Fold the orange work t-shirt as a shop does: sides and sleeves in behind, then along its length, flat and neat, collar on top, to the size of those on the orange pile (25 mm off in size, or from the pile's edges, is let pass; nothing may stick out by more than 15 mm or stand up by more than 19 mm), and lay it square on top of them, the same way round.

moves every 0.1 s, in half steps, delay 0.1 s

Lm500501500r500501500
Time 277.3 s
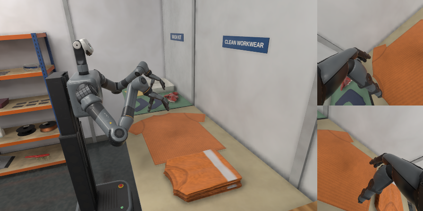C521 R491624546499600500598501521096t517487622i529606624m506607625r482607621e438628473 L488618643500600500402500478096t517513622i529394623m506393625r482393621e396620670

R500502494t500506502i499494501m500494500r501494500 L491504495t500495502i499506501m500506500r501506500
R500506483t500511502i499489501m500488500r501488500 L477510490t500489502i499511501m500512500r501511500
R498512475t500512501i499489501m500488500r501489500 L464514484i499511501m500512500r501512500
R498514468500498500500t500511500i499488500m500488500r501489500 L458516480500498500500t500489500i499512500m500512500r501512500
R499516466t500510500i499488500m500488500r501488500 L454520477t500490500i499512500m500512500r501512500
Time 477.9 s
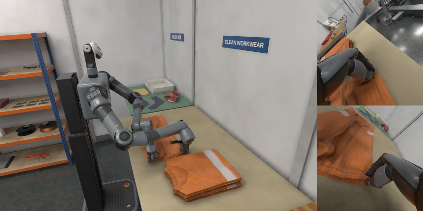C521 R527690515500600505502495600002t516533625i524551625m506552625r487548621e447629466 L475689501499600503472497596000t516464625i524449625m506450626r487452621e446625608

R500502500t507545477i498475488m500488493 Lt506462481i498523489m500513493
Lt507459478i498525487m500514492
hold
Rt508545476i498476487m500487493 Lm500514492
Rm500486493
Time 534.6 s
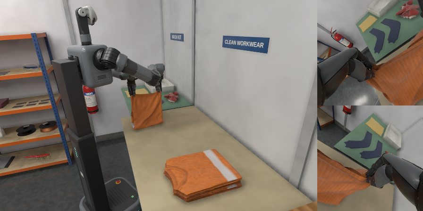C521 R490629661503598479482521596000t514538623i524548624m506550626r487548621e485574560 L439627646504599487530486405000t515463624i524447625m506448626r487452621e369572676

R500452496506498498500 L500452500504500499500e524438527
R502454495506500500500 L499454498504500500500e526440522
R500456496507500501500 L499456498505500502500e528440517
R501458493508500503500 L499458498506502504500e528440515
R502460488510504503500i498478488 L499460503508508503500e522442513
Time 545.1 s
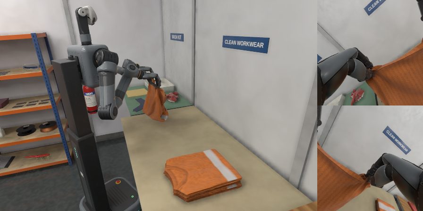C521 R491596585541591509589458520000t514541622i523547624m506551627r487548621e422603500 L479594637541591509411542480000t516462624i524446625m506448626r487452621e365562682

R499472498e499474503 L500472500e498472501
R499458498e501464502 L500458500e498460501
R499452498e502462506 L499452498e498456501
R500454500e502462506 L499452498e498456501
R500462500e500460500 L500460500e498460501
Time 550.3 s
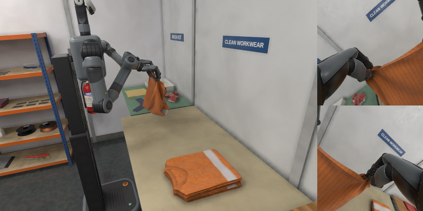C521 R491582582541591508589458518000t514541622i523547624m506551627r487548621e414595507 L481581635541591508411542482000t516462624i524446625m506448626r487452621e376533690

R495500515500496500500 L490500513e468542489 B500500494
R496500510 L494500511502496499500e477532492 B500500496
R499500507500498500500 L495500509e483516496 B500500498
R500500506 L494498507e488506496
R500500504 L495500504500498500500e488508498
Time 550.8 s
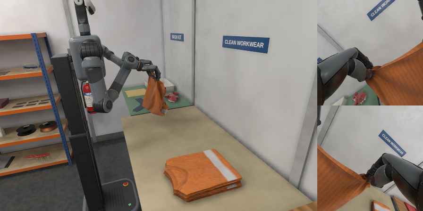C521 R491582584541591509589458519000t514541622i523547624m506551627r487548621e414595507 L480580636541591509411542481000t516462624i524446625m506448626r487452621e372539689

R497498503500498500500 L497500503e490516496
Le501488504
hold
L500498500
hold
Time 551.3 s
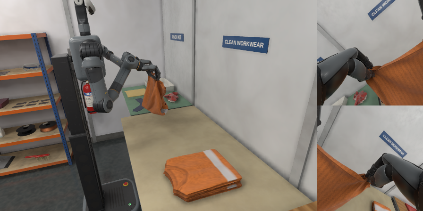C521 R491582585541591509589458520000t514541622i523547624m506551627r487548621e414595508 L479581637541591509411542480000t516462624i524446625m506448626r487452621e371538689

R500500500
hold
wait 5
B500500496
B500500490
B500500483
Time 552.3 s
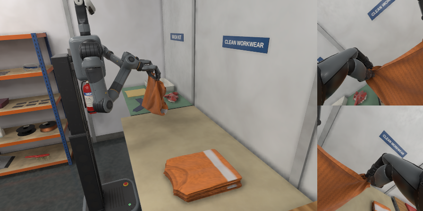C521 R491582584541591509589458519000t514541622i523547624m506551627r487548621e414595507 L480581636541591508411542481000t516462624i524446625m506448626r487452621e373538689

B500500477
R501500497 L501500497e497510497 B500500471
Le499506498 B500500465
L501500497 B500500460
R499500498t508535481 B500500455
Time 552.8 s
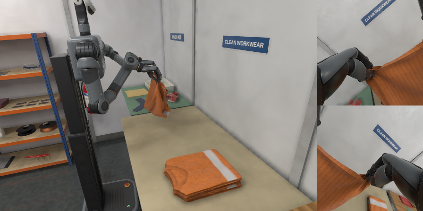C521 R493582570542591504590458508000t514541622i523547624m506551627r487548621e407595503 L488581623542591504410542491000t516462624i524446625m506448626r487452621e388539688

B500500450
B500500445
B500500440
R499500496m500483490 B500500436
B500500432
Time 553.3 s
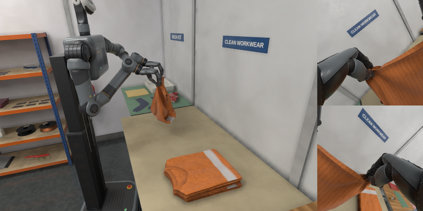C521 R493582548542591496590458491000t514542622i523547624m506552627r487548621e398595499 L498581601542591496410542509000t516462624i524446625m506448626r487452621e409539685

L499498498 B500500428
B500500424
B500500422
B500500420
B500500417
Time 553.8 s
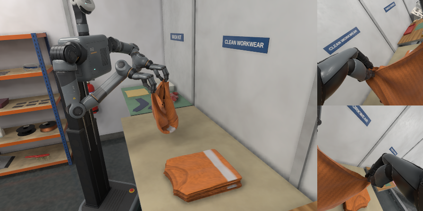C521 R483582512538591484583458464000t513542622i523546624m506553627r487548621e376595495 L505581561538591483417542536000t516462624i524446625m506448626r487452621e448539667

R499498498 L497500499 B500500415
B500500414
B500500415
B500500415
B500500415
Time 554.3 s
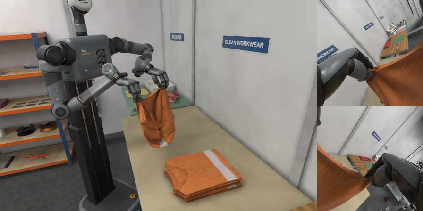C521 R463582481531591472568458439000t513542622i523546623m506553627r487548621e356595499 L499581520531591472432542561000t516462624i524446625m506448626r487452621e479540639

B500500415
B500500416
B500500418
B500500421
B500500424
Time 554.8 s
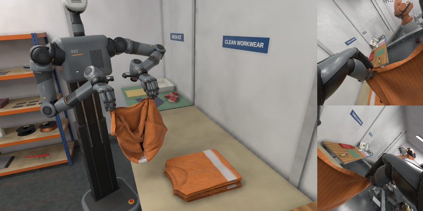C521 R434582458521591464546458421000t513542622i523546623m506553627r487548621e338595508 L481581484521591464454542578000t517462624i524446625m506448626r487452621e498540603

B500500427
B500500430
R501500502 B500500434
B500500439
B500500444
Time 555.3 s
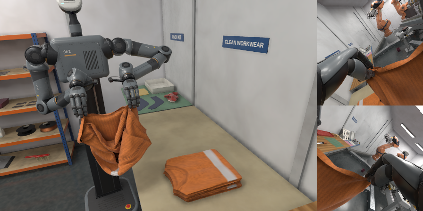C521 R409582447512591460526458413000t513543622i523546623m506553627r487548621e328595517 L460581462512591460474542587000t517462624i524446625m506448626r487452621e505540576

L501498502 B500500449
B500500453
B500500459
B500500465
B500500471
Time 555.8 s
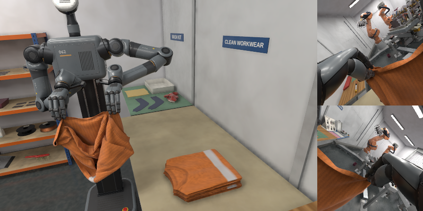C521 R388582443505591458510458410000t513543622i523546623m506553627r487548621e321595527 L442581449504591458490542590000t517462624i524446625m506448626r487452621e506539552

B500500476
R503498501 B500500482
L503500503 B500500489
R503500501
L501498502 B505500500
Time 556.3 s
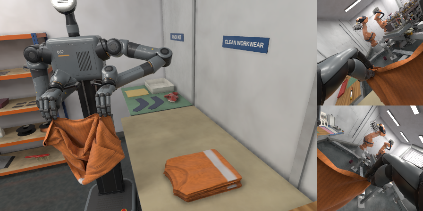C521 R380582442502591458503458409000t513543622i523546623m506553627r487548621e319595532 L434581444501591458497542591000t517462624i524446625m506448626r487452621e505539542

B515500500
L500500496 B527500500
B538500500
B548500500
B556500499
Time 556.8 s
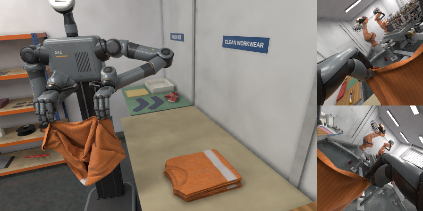C521 R382582430502591458503458409000t513543622i523546623m506553627r487548621e320595521 L435580432501591458497542590000t517462624i524446625m506448626r487452621e506539531

B561500499
B564500499
B564500499
B561500499
B556500499
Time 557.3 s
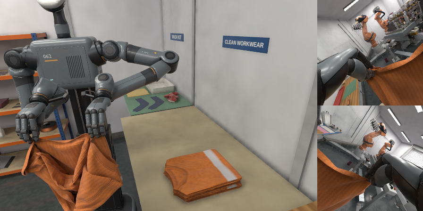C521 R385582396502591458503458409000t513543622i523546623m506553627r487548621e324595489 L439581397501591458497542591000t517461624i524446625m506448626r487452621e510539498

B549500500
B540500500
B529500500
B517500500
B506500501
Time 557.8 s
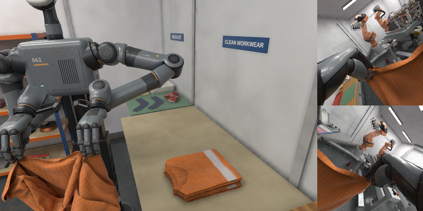C521 R388583372501591459503459409000t513543622i523546623m506553627r487548621e326595464 L441581374501591458497542591000t517461624i524446625m506448626r487452621e512539473

B501500506
B501500513
B503500522
L503502497e497514508 B505500530
Le495518509 B507500537
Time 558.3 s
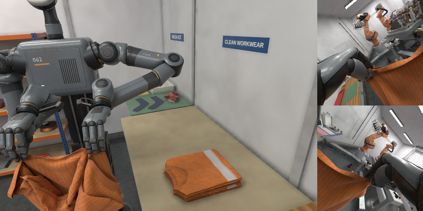C521 R393582373504591458507458410000t513543622i523546623m506553627r487548621e328595460 L446580377503591458493542590000t517462624i524446625m506448626r487452621e513539475

B509500543
B510500550
R501498504 B511501556
L501498504 B512501562
Le496508506 B513501566
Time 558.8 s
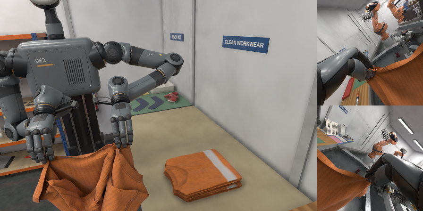C521 R416582371511591460523458412000t513543622i523546623m506553627r487548621e335595446 L468581385511591459476542588000t517462624i524446625m506448626r487452621e514541494

B513501570
B514501574
R501500502 B515501578
B516501580
B516501582
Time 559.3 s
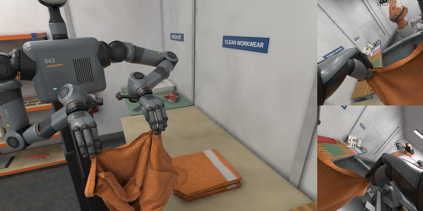C521 R450582377522591464547458422000t513543622i523545623m506553628r487548621e350595427 L495581404521591464453542578000t516461624i524446625m506448626r487452621e510542522

B516501583
B516501584
R498498501500498500500 B516501584
B516501583
B516501581
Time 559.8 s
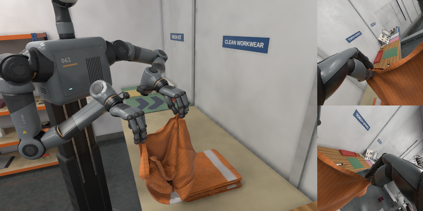C521 R484582394532591473569458441000t512543622i523545623m506553628r487548621e374595411 L519581434532591472431542560000t516461624i524447625m506448626r487452621e496542550

B515501578
B514501574
B514501570
B513501566
B512501561
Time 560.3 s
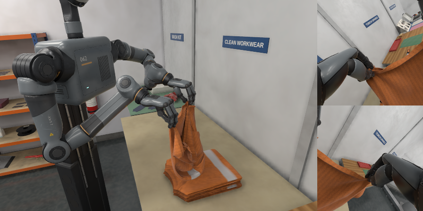C521 R509582418538591483583458462000t512543622i523544623m506554628r487548621e399595403 L531581467538591482418542538000t516461624i524447624m506448626r487452621e476542572

B511501555
B510501548
L499498498 B508501541
Le506494500 B507501534
B505501527
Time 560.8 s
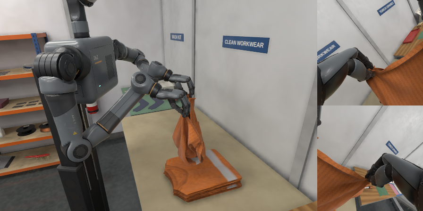C521 R522582438540591490588458479000t512543622i523544623m506554628r487548621e418595402 L534581490541591490412542522000t516461624i524447624m506448626r487452621e459542583

R499500496 B504501519
Le504494499 B502501512
R499500496500502500500 L499500496e515476500
hold
hold
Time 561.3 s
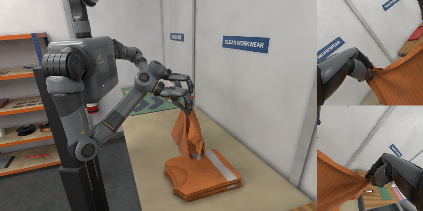C521 R524582443541591492589458483000t512543622i523544623m506554628r487548621e423595403 L534581496541591492411542517000t516461624i524447624m506448626r487452621e456538586

hold
hold
B500500500
hold
hold
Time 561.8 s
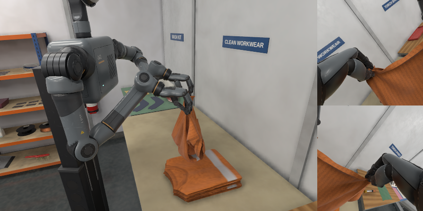C521 R524582443541591492589458483000t512543622i523544623m506554628r487548621e423595403 L534581496541591492411542517000t516461624i524447624m506448626r487452621e456538586

hold
hold
hold
hold
hold
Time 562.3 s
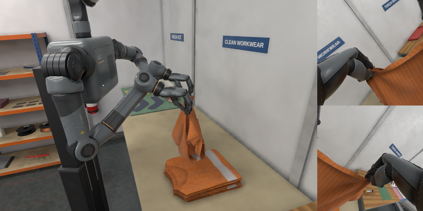C521 R524582443541591492589458483000t512543622i523544623m506554628r487548621e423595403 L534581496541591492411542517000t516461624i524447624m506448626r487452621e456538586

hold
hold
hold
hold
hold
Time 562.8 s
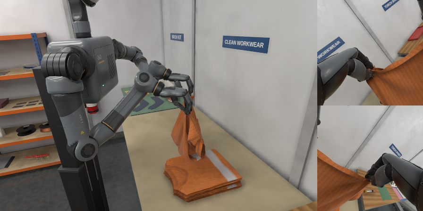C521 R524582443541591492589458483000t512543622i523544623m506554628r487548621e423595403 L534581496541591492411542517000t516461624i524447624m506448626r487452621e456538586

hold
hold
hold
hold
hold
hold
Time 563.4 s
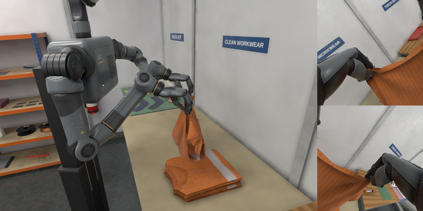C521 R524582443541591492589458483000t512543622i523544623m506554628r487548621e423595403 L534581496541591492411542517000t516461624i524447624m506448626r487452621e456538586

hold
hold
hold
hold
hold
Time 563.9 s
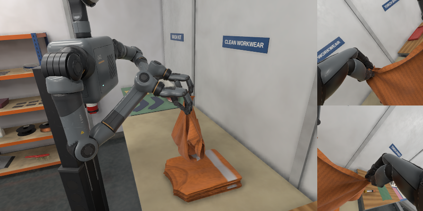C521 R524582443541591492589458483000t512543622i523544623m506554628r487548621e423595403 L534581496541591492411542517000t516461624i524447624m506448626r487452621e456538586

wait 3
B500500502
B500500503
B500500504
B500500506
B500500507
B500500508
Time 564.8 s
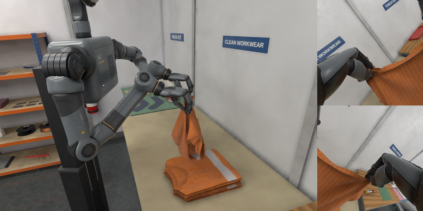C521 R525582444541591493589458484000t512543622i523544623m506554628r487548621e424595403 L534581497541591493411542516000t516461624i524447624m506448626r487452621e454538587

B500500508
B500500509
B500500510
B500500512
B500500513
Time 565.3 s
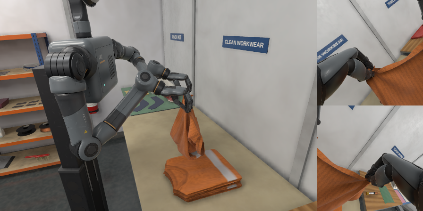C521 R525582448541591494590458487000t512543621i523544623m506554628r487548621e427595404 L533581502542591494410542513000t516461624i524447624m506448626r487452621e449538588

B500500513
B500500514
B500500515
B500500516
B500500517
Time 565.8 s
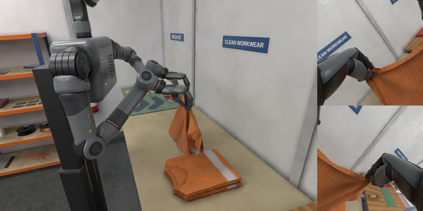C521 R526582454541591496591458491000t512543621i523544623m506554628r487548621e429595405 L531581507542591496410542508000t516461624i524447624m506448626r487452621e444538590

B500500518
B500500518
B500500519
B500500520
B500500521
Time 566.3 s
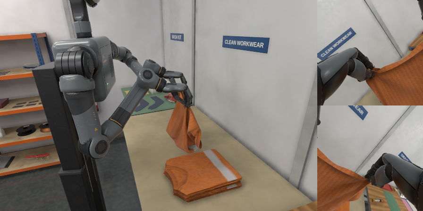C521 R526582463542591499591458498000t512543621i523544623m506554628r487548621e434595407 L527581517542591499409542502000t516461624i524447624m506448626r487452621e434538593

B500500521
B500500521
B500500522
B500500523
B500500523
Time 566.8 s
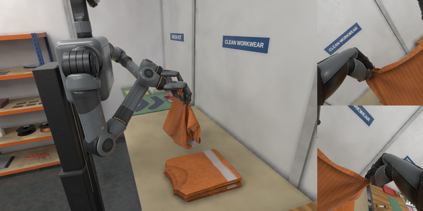C521 R526582473542591503591458506000t512543621i523544623m506554628r487548621e439595409 L523581526542591503409542494000t515461624i524447624m506448626r487452621e423538594

B500500523
B500500524
B500500524
B500500524
B499500524
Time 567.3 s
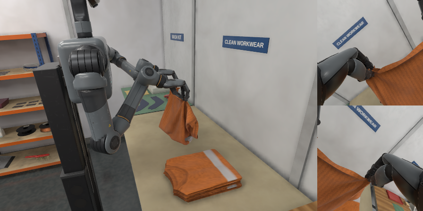C521 R525582483541591506590458514000t512543621i523544623m506554628r487548621e444595412 L517581536542591506410542486000t515461624i524447624m506448626r487452621e411538595

B499500525
R498500501 B500500526
B500500525
B500500525
L500500500 B500500525
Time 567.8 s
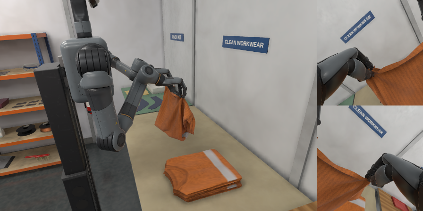C521 R523583494540591510588458522000t512543621i523544623m506554628r487548621e449595415 L509581546541591510412542478000t515461624i524447624m506448626r487452621e399538594

B500500525
B500500524
B500500524
B500500525
B500500525
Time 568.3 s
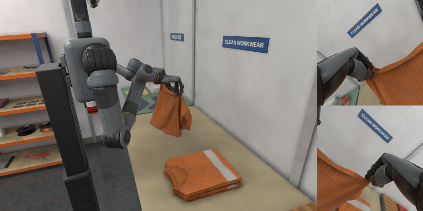C521 R520583504539591514586458530000t512543621i523544623m506554628r487548621e453595419 L502581554540591514414542470000t515461624i524447624m506448626r487452621e389538593

B500500524
B500500523
B500500523
B500500522
B500500522
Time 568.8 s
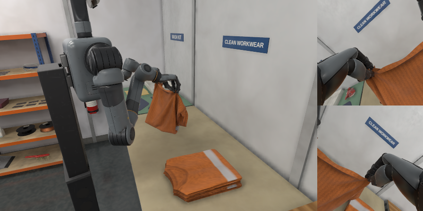C521 R515583515538591518583458538000t512543621i523544623m506554628r487548621e457595424 L493581563538591518418542462000t515461624i524447624m506448626r487452621e375538590

B500500521
B500500521
B500500520
B500500520
B500500519
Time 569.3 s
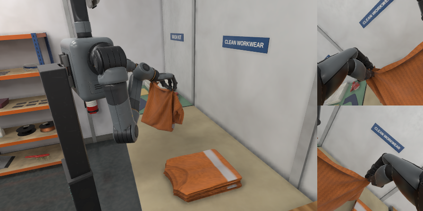C521 R511583523536591520579458544000t512543621i523544623m506554628r487548621e461595427 L485581569537591521421542455000t515461624i524447624m506448626r487452621e365538587

R501498497 B500500518
B500500517
B500500516
B500500515
B500500515
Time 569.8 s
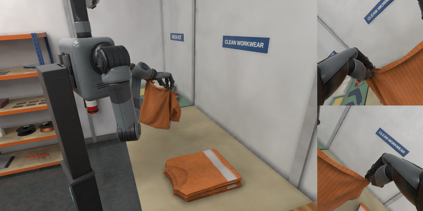C521 R508582529535591523576458549000t512543621i523544623m506554628r487548621e463595430 L478581574535591523424542451000t515461624i524448624m506447626r487452621e359538585

B500500514
B500500513
B500500512
R500500500 B500500511
B500500510
